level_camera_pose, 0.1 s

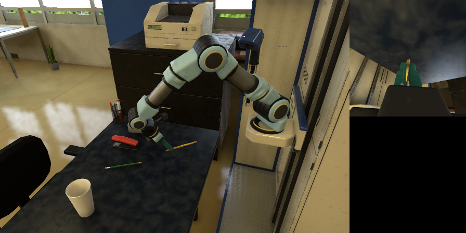R -47 689 835, 47 84 27, -50 0 87, 6. Camera 783, -2 53 85, 100 4 0
R488672459547584527450500587006

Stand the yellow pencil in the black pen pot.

R482664466542589519460499592000
